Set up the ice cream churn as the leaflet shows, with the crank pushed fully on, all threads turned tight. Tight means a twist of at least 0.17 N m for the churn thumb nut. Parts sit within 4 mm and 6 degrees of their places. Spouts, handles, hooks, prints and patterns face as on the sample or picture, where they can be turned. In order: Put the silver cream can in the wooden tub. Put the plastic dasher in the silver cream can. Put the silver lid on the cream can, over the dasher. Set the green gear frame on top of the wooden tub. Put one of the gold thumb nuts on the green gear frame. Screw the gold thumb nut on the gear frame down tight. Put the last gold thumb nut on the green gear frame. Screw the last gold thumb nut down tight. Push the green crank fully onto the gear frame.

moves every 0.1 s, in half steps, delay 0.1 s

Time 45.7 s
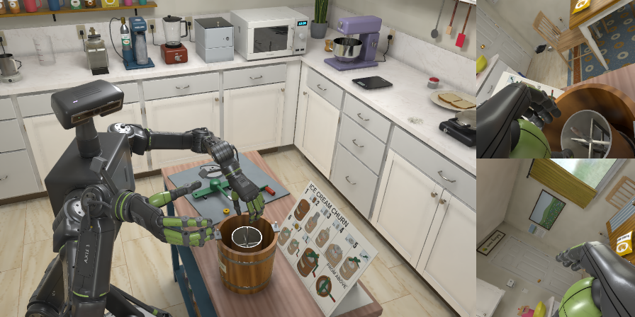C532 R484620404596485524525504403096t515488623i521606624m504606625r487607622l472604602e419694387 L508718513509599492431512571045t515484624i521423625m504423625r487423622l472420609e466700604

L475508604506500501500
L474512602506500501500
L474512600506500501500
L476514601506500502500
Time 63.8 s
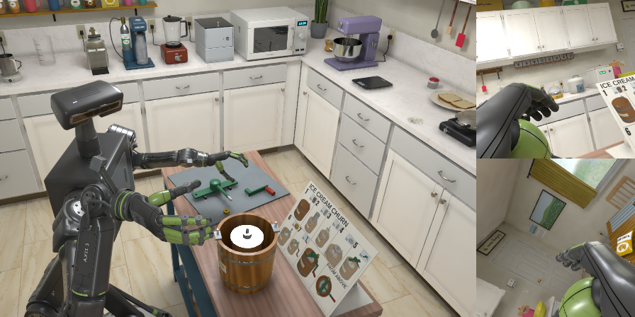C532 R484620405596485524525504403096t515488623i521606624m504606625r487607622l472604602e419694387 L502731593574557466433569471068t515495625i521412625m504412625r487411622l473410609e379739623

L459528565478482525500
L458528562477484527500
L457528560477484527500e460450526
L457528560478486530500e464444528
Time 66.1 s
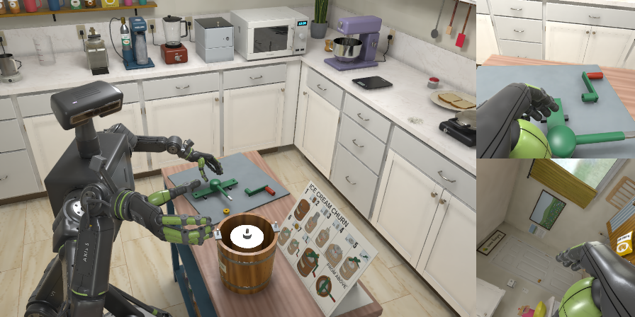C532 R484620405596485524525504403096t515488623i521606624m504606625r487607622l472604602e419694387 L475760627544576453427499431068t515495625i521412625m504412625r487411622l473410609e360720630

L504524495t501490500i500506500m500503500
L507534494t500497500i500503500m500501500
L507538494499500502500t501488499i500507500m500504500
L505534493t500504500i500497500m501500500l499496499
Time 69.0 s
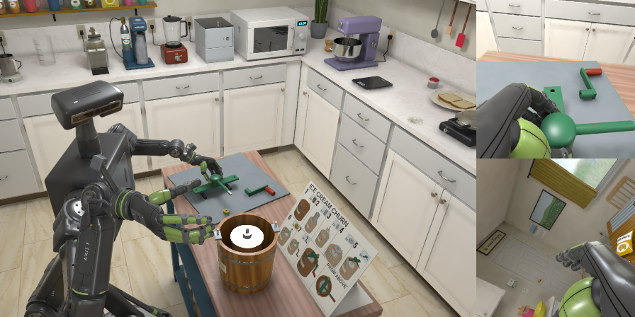C532 R484619405596485524525504403096t515488623i521606624m504606625r487607622l472604602e419694387 L478762625543577453427498431042t515481624i521425626m503423626r486428622l472430609e362723630

L549432432500506500500m501515496e560500528
L556450420498506499500
L559458414498508499500t504466489i499522494
L557460413500508500500
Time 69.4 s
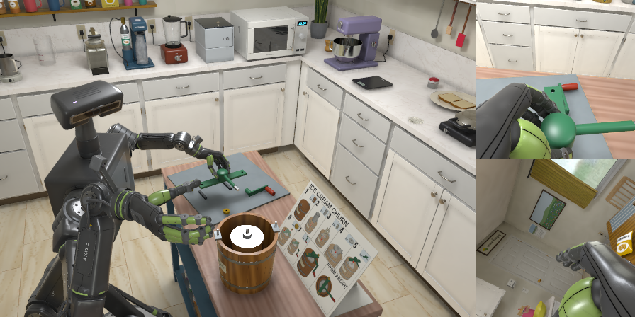C532 R484619405596485524525504403096t515488623i521606624m504606625r487607622l472604602e419694387 L487748612541577451424499435042t515481624i521425626m504423626r487428622l472430609e374722636

L552458414501508498500m501514496
L547456411499508497500
L543454410498508499500
L541454409498508499500
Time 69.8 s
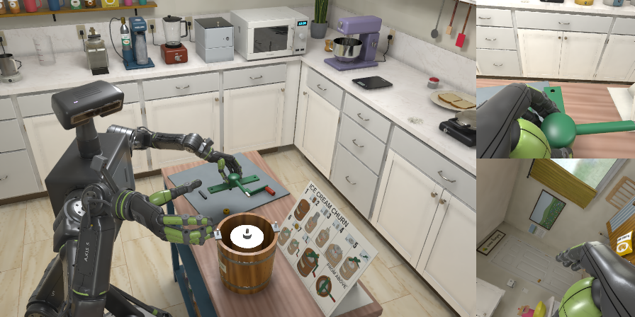C532 R484620405596485524525504403096t515488623i521606624m504606625r487607622l472604602e419694387 L499740592538577449420499439042t515481624i521425626m504423626r487428622l472430609e396722639

L538452407499510497500
L535450404499510497500
L529450403499510497500
L525450402499510497500
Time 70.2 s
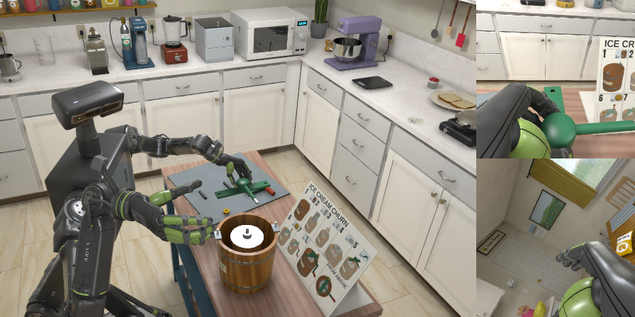C532 R485620405596485524525504403096t515488623i521606624m504606625r487607622l472604602e419694387 L508732572534577446417499445042t515481624i521425626m504423626r487428622l472430609e419728631

L520450404498510499500
L516450402498510499500
L510452402498508499500
L506450400499508497500
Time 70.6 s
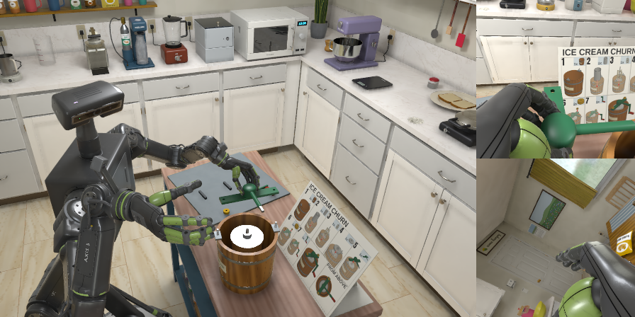C532 R484620405596485524525504403096t515488623i521606624m504606625r487607622l472604602e419694387 L513722550530577444413499451042t515481624i521425626m504423626r487428622l472430609e440731616

L499450402499510497500
L494450402498510499500
L489452404500510500500
L485452404500510500500e552466420
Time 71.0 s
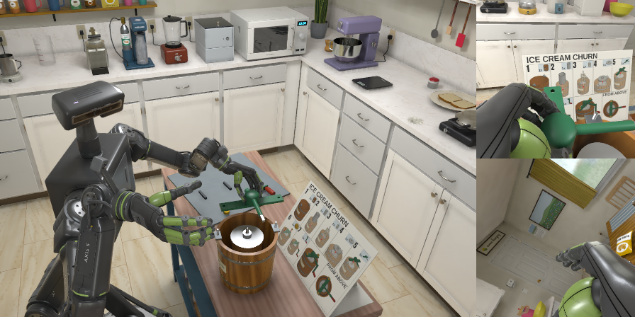C532 R484620405596485524525504403096t515488623i521606624m504606625r487607622l472604602e419694387 L514713528527577442410499457042t515481624i521425626m504423626r487428622l472430609e455727598

L482472416498508499500e533476434
L483506434498506499500e511500455
L487530460498506499500e494516478
L493534486e486520496
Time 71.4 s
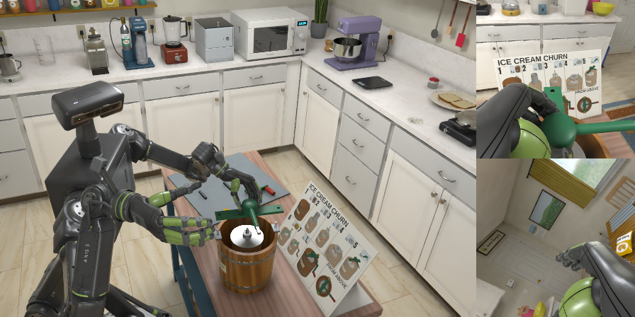C532 R484620404596485524525504403096t515488623i521606624m504606625r487607622l472604602e419694387 L511708508523577441407499463042t515481624i521425626m504423626r487429622l472430609e462723583

L496522500e489514504
hold
L497498503500500500500
hold
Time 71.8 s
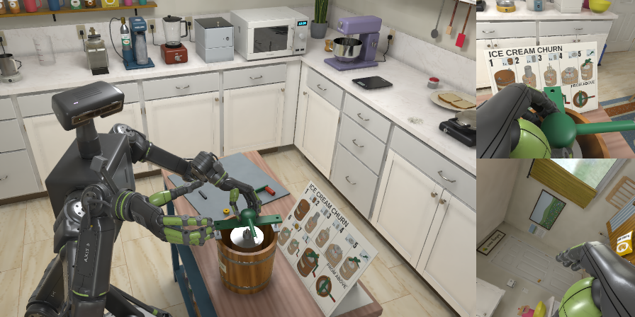C532 R484620405596485524525504403096t515488623i521606624m504606625r487607622l472604602e419694387 L510714506523577440407499464042t515481624i521425626m504423626r487428622l472430609e460727584

hold
hold
L498494506
L495492507
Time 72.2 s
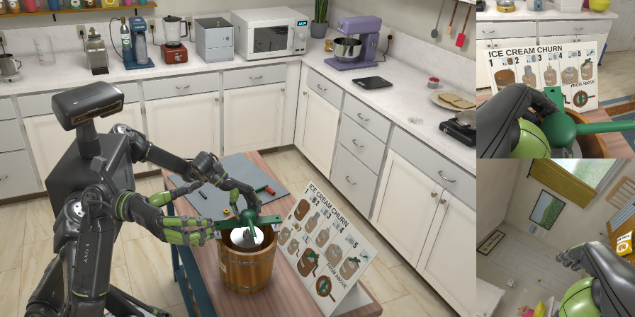C532 R484620404596485524525504403096t515488623i521606624m504606625r487607622l472604602e419694387 L510714506522577440407499464042t515481624i521425626m504423626r487428622l472430609e460727584

hold
L496494505
hold
hold
L498502504504496502500
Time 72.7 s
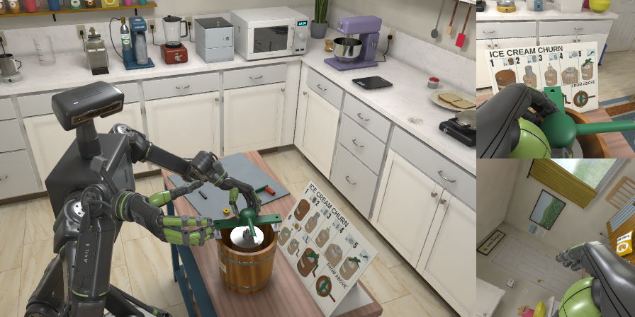C532 R484620405596485524525504403096t515488623i521606624m504606625r487607622l472604602e419694387 L510714506522577440407499464042t515481624i521425626m504423626r487428622l472430609e460727584

L497510503508494501500
L495512502506496501500
L497512503504498500500
L497512503
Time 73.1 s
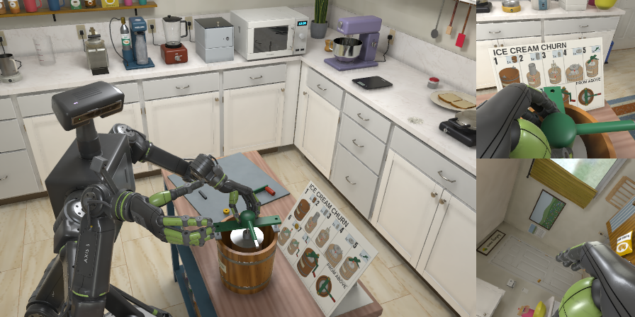C532 R484620404596485524525504403096t515488623i521606624m504606625r487607622l472604602e419694387 L510717507523580444408500461042t515481624i521425626m504423626r487428622l472430609e460727583

L497512503
L498514504
L498516504
L497516503
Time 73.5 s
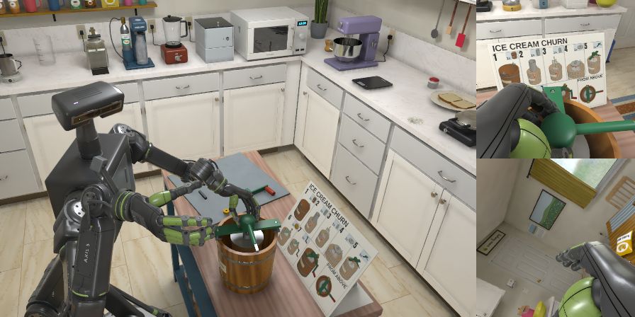C532 R484620405596485524525504403096t515488623i521606624m504606625r487607622l472604602e419694387 L510721507524580445408501461042t515481624i521425626m504423626r487428622l472430609e459729584

L497514503
hold
hold
L497498503
hold
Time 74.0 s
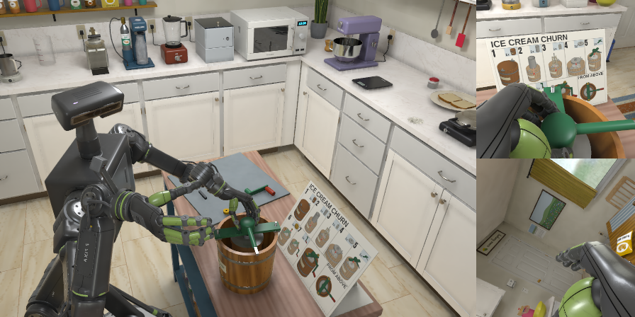C532 R484620405596485524525504403096t515488623i521606624m504606625r487607622l472604602e419694387 L510724507524580445408501461042t516481624i521425626m504423626r487429622l472430609e457731584

R498496506t500505501i500495501m500494500r500494500l500496502 L498502504t502473493i500518496m500511497
R501496513491496501500t500512501i500488501m500488500r500488500l500491505 Lt500491498i500506499m500504499r500501500
R504498526483494499500i500486501m500488500r500488500l500492504 Lt500501500i500499500m500499500r500499500l500499500
R512502538476490500500t500513500i500488500m500488500r500488500l500494503 Lt500503500i499497500m500497500r500496500l500496500
R516502548469488502500t500512500i500489500m500488500r500488500l501492503 Lt500504500i499495500m500495500r500494500l500494500
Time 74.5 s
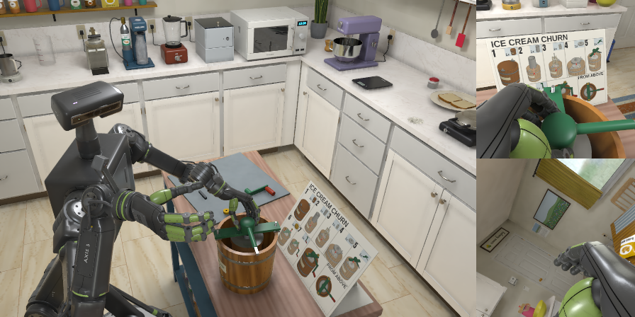C532 R485620407595486527527498404082t515498624i521594626m504596625r488596622l472597606e419695387 L510724507524580445408501461044t516483624i521424626m504423626r487429622l472430609e457731585

R516506553467486501500t500513500i500489500m500488500r500488500l501492503 Lt499514499i499486499m500486499r500486500l500483500
R516510553466484503500t500513500i500489500m500488500r500488500l501490502 L497498501t499512499i500489499m500484499r500487500
R516514553466484503500t500501500i500498500m500496500r500494500l500491501 L497486501t499507500i500495500m500485499
R515516552465486500500t501511499i500495499m500497499r500495500l500491500 L499470502t499500500l501497499
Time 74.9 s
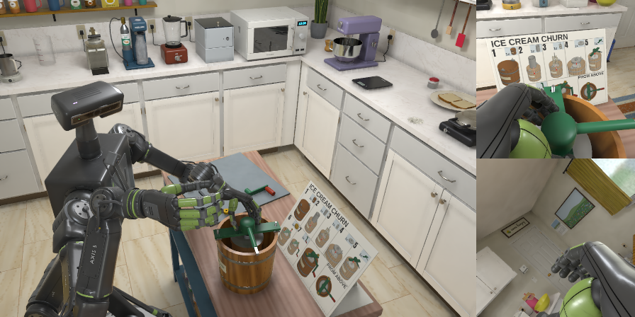C532 R489622418592496539537476410054t515512624i521581626m504582625r488582622l473588610e419696387 L510725507524580445408501461066t516493624i520412625m504412625r487417622l472414610e457731585

R515522552465486500500t500502500i500495500m500495500r500496500l500499499 L500450504500500500500m500504500
R516526553467486501500t500503500i500495500m500495500r500496500l500497499e489510500 L500438511502500501500t500498500m500509501l500499500e527462492
R516528553467486501500t499501500i500497500m500496500l500497500 L503446534507502503500
R516532555465484500500t501514498i500493499m500498499 L507462560514504504500
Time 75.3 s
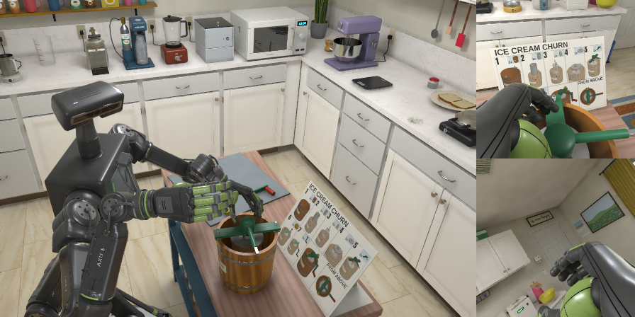C532 R493628429587508548546454424043t515518624i521575625m504576625r488576622l473581609e417699387 L510715508523580445408500461067t515494624i520413626m504409625r487413622l473411609e461726583

R515538556464484502500t500502500i500499500m500499500 L507484579519506506500
R516542555466486503500t501509499i500495500m500496500 L506504592521508507500
R516544553467486501500t499494501i500503501m500500501 L500520596521508507500
R516550553465486500500 L494530595523506508500
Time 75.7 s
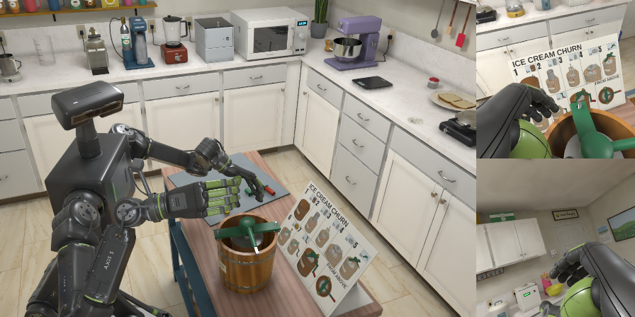C532 R496637441581522554554437444034t515524624i521572625m504574625r488575622l473577609e416700387 L512712524518588455406501465065t515493624i520413626m504413626r487413622l472411609e462720592

R516556553465486500500 L487538590523506508500e466498573
R516560553466486503500 L482544586521506507500e459500576
R516564555466484503500 L479550585519506506500
R516568555467484501500 L476554581517506505500
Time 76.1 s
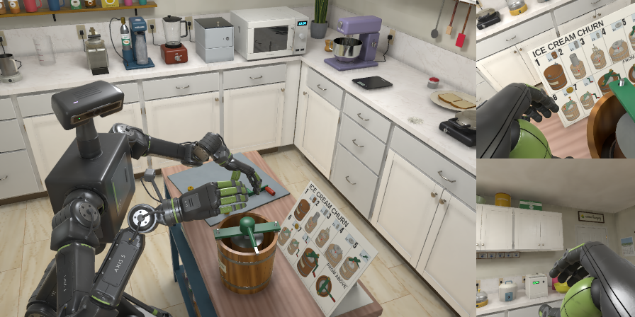C532 R500650452575537554559426468039t515520624i521574626m504574626r488575622l473577609e415701387 L509721544511595470405501470065t515493624i520413626m504413626r487413622l472411609e454720608

R516572555467486501500 L475556578517506505500
R516576553466486503500 L472558575515506504500
R516582553464486502500 L469562572515504504500
R516586553467486501500 L466564568515504504500
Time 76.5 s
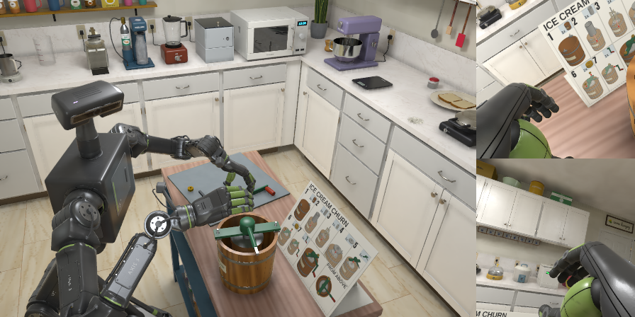C532 R504667464569551551562422495039t515520624i521574626m504574626r488575622l473577609e417704388 L504734561506598482403501475065t515493624i520413626m504413626r487413622l472411609e441721623

R515588552469486502500 L464564567515504504500
R515592550469486502500 L464566567514504504500
R514592548470488500500 L465568561514504504500
R514590543473490502500 L466568553511504505500
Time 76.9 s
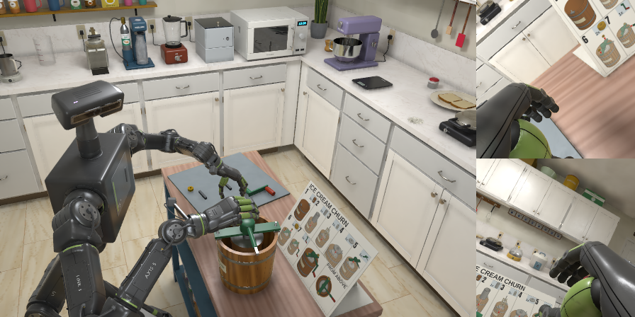C532 R508688475563564544562424521039t515520624i521574626m504574626r488575622l473577609e422709392 L496748577502600493403500478065t515493624i520413626m504413626r487413622l472411609e425719634

R514586532480492502500 L474570539507502503500
R514578523487494501500 L484568526506502501500e471496511
R510558513 L491554511e486502503
R507536505 L496536505
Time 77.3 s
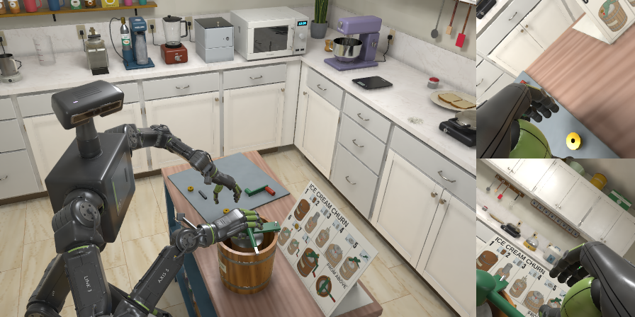C532 R511707482561570537560429536039t515520624i521574626m504574626r488575622l473577609e425717397 L491764586500600499402499480065t515493624i520413626m504413626r487413622l472411609e415717639

R502516501 L498518499
R498504499 L498504499
hold
hold
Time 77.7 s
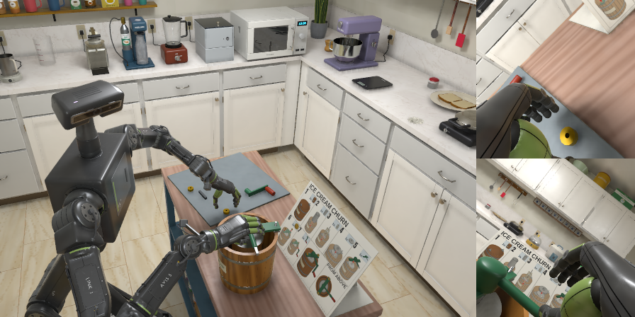C532 R512713483560571537560429537039t515520624i521574626m504574626r488575622l473577609e424719398 L491769587500600500402500480065t515493624i520413626m504413626r487413622l472411609e414718639

hold
hold
L499498497
R496496500 L500498496
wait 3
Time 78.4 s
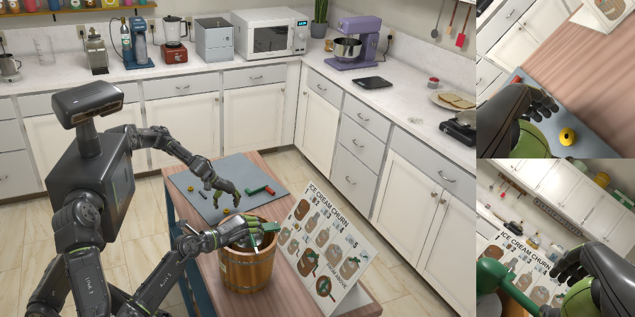C532 R512712483560571537560429537039t515520624i521574626m504574626r488575622l473577609e424719398 L491769586500600500402500480065t515493624i520413626m504413626r487413622l472411609e414718639

R502512501 L498506499t500487500i501511500m500512500r501511499l500510500
R506526501 L498516499
R508536501 L498526499t500488500i500511499m500511499r500512500l500509499
R507536503 L497530501t500497500i500506500r500505500l500502499
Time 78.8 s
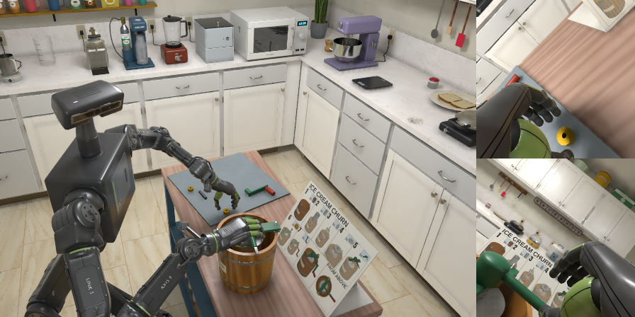C532 R513716483560571537560429537039t515520624i521574626m504574626r488575622l473577609e424721399 L491772586500600500402500480044t515483624i521423626m504424626r488422621l472421610e414719638

R505534504500498500500 L498526499t500498500m500502500r500503500l500503500
R503526503 L498518499t501495499i500504500m500502500
R502514501 Lt500499500i500501500m500501500
hold
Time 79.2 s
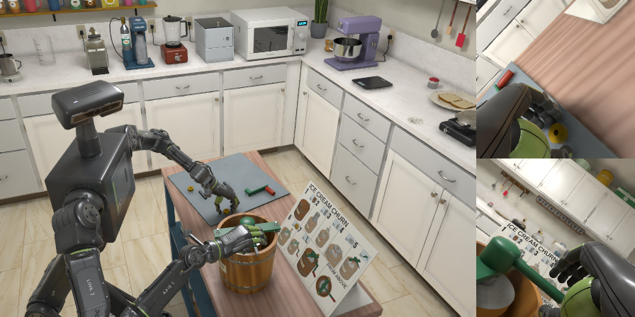C532 R514723484560571537560429537039t515520624i521574626m504574626r488575622l473577609e423725401 L491777586500600500402500480035t515478624i521428625m504427625r488426621l472424609e413721637

L498498499
Li500499500
Lt500495500i500506500m500505500r500506500l500506500
Lt500489500i500513500m500511500r500512500l500512500
Lt500489500i500512500m500511500r500512500
Lt500494500i500506500m500505500r500505500l500505500
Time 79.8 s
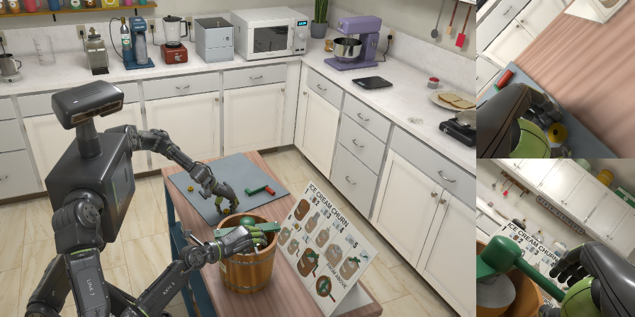C532 R514723484560571537560429537039t515520624i521574626m504574626r488575622l473577609e423725401 L491777586500600500402500480028t515475624i521433626m504432625r488432622l472430609e413721637

Lt500498499i500503499m500500499r500506500l500506500
Lt501490497i499506498m500501499
Lt502482494i499510496m500504498
Lt502480493i499511496m500505498
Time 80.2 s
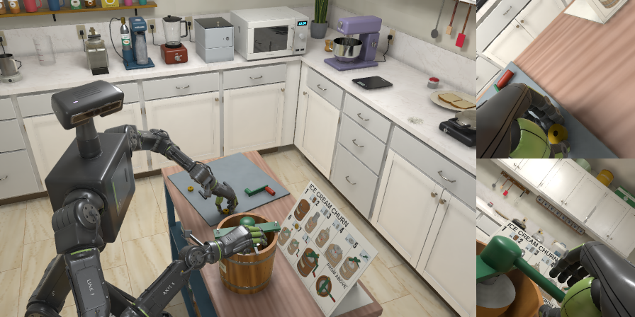C532 R514723484560571537560429537039t515520624i521574626m504574626r488575622l473577609e423725401 L491777586500600500402500480021t515472624i521437626m504435625r488441622l472439609e413721637

Lt502481494i500512496m500506498r500501500l500501500
hold
Lt502483495m501507498
hold
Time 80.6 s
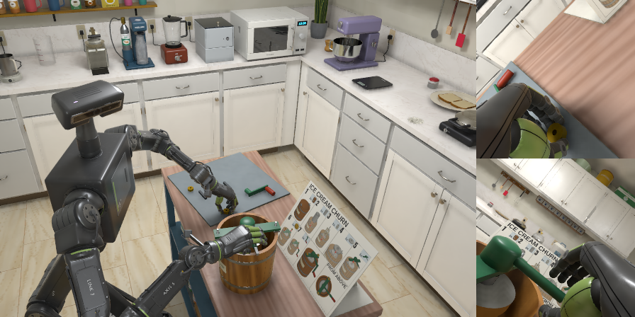C532 R515723484560571537560429537039t515520624i521574626m504574626r488575622l473577609e423725401 L491777586500600500402500480018t515470624i522438625m504435625r488443622l472440609e413721637

hold
Rt500505500i500493500m500495500r500495500l500496500 L498480499
L498460499
Rt500505500i500493500m500494500r500495500 L504436495
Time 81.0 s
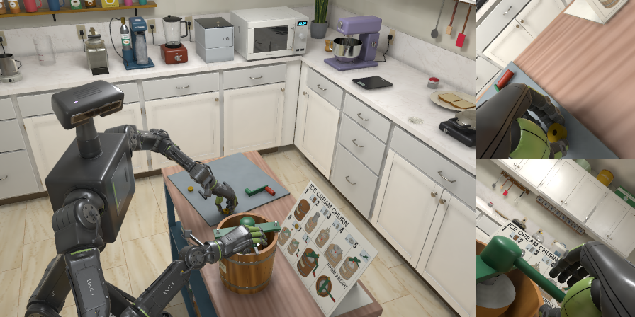C532 R515723484560571537560429537038t515520624i521573626m504574626r488574622l473576610e423725401 L491776586500600499402500480018t514470624i522438625m504435625r488443622l472441609e413721637

Rt500504500i500493500m500494500r500495500l500496500 L514420488499498502500
Rt500504500i500493500m500494500r500495500l500496500 L537418475
Rt500504500i500493500m500494500r500495500l500496500 L559422460502498501500
Rt500504500i500498499m500494500r500495500l500495500 L570430449t504482494
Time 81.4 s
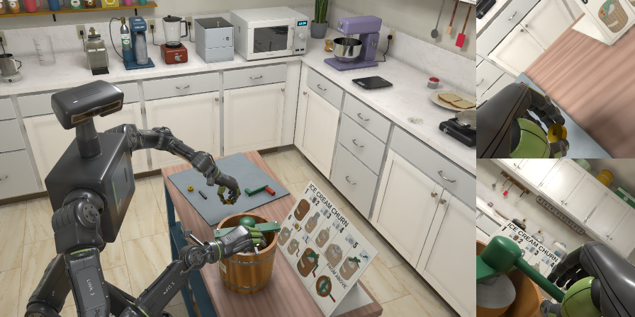C532 R514723484560571537560429537024t515526624i521564626m504566626r488567622l473571610e423725401 L495761584499600499402499479018t514470624i522438625m505435625r488443622l472441609e420719636

Rt500504500i500499499m500494500r500495500l500495500 L574436445500498500500
Rt500504500m500494500r500495500l500495500 L572438444500496500500e594498434
Rt500504500m500494500r500495500l500494500 L572438444
Rt500505500m500494500r500495500l500494500 L571438441501496498500
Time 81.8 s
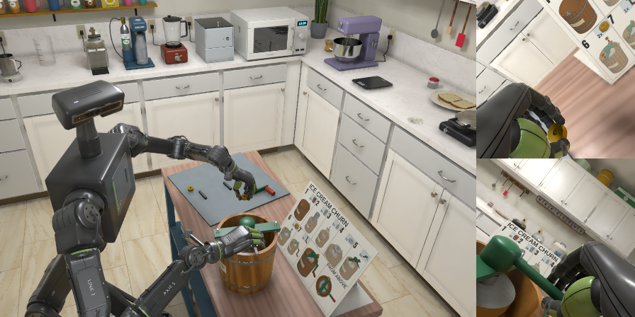C532 R515723484560571537560429537015t515531624i521562626m504559626r488561622l472565610e423725401 L511747572498600500403498477018t516470624i522438626m505436625r488443622l472441609e440722623

Rt500505500m500494500r500494500l500494500 L568436438499496497500
Rt500504499i500497499m500498499r500495500l500493500 L565438434499496497500
Rt501511496i500493498m500497497 L563438434501496498500
Rt502518493i499489497m500495496 L558438431500496500500
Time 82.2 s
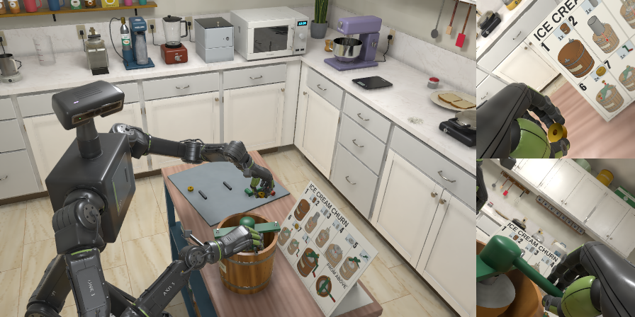C532 R515723484560571537560429537010t515533625i521562626m504555627r488555622l472558610e423725401 L527733559499600500403499475018t516470624i522438626m505436625r488443622l472441609e458717606

Rt501519493i499489497 L556436426498496499500
Ri499488496m501493497r500499500 L549438421501494498500
Rl500499500 L538442416501494498500e538430416
Rr500499500 L524446410499494497500e530428421
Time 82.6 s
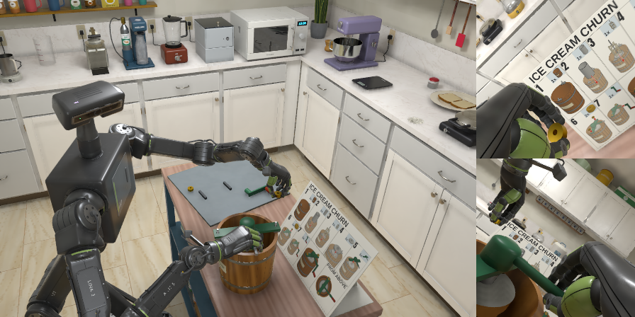C532 R515724484560571537560429537008t515535624i521561625m504555625r488553622l472555610e422725401 L540720542498600500404499471018t516470624i522438626m505435625r488443622l472441609e470706587

Re503494497 L507450407499494497500e519438417
L480460404500492500500e508454421
L461474409500492500500t502483495i498512496m500507497e503460438
L458510432499494497500e501482468
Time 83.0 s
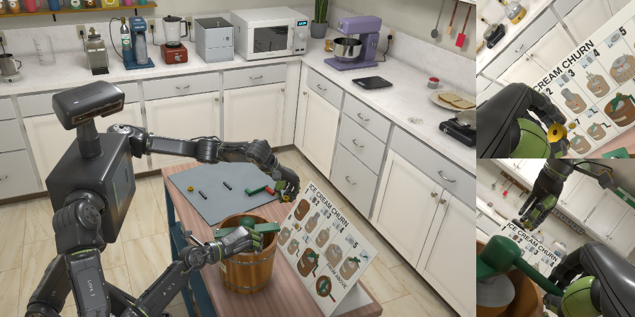C532 R515723484560571538560429537007t515535624i521561625m504555626r488552622l472554610e423724400 L542710521499600500406499466018t516470624i522438626m505436625r488443622l472441609e475692569

L464538458e499508487
L477548483
L491538496499500502500
L497520501
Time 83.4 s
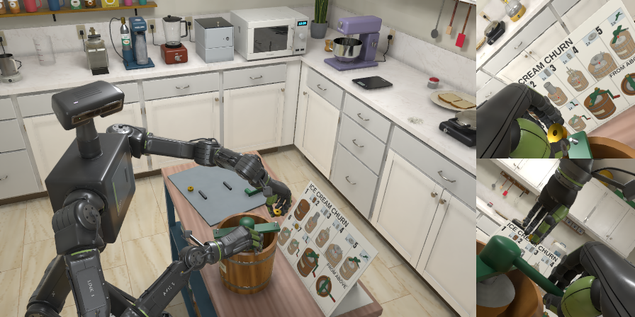C532 R515723484560571537560429537007t515535624i521560625m504555626r488552622l472554610e423724401 L535716510500600500407500464018t516470624i521438625m504436625r488443622l472441609e474692565

hold
hold
hold
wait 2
R498498506 L497498507
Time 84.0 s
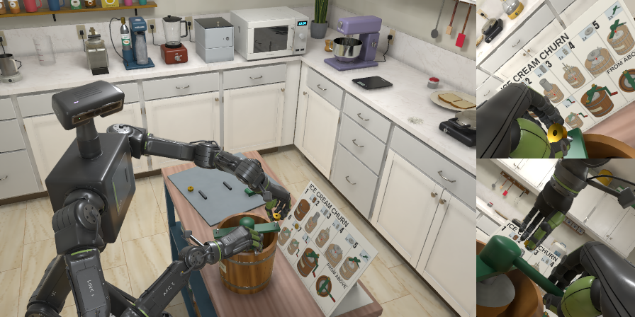C532 R515723484560571537560429537007t515535624i521560625m504555626r488552622l472554610e423724401 L535719510499600500407499464018t516470624i521438625m504436625r488443622l472441609e474694565

hold
hold
hold
L497504501501500498500
R497496503 L497510501502500496500t501482495
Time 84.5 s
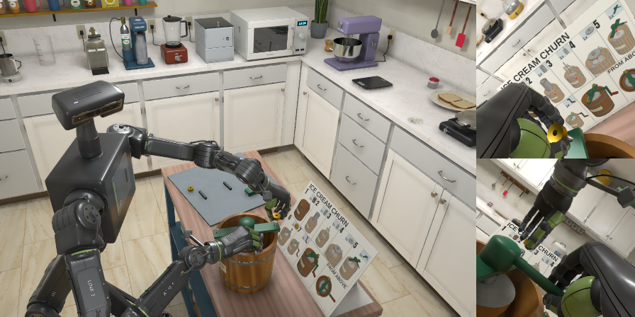C532 R515724484560571537560429537007t515535624i521560625m504555626r488552622l472554610e423725401 L535719511499600500407499464018t516470624i521438625m504436625r488443622l472441609e474694565

L497512501
L497510503
L497510503
L497512501
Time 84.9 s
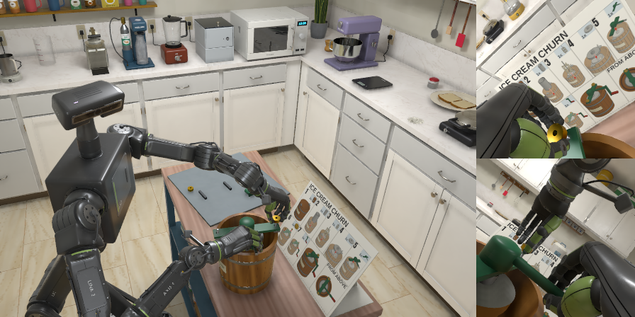C532 R515723484560571538560429537007t515535624i521560625m504555626r488552622l472554610e423724401 L535722510501600501407501464018t515470624i521438625m504436625r488443622l472441609e474696566

L497512501
L497510503498502499500
L497504503499514497500
L496502505500528500500
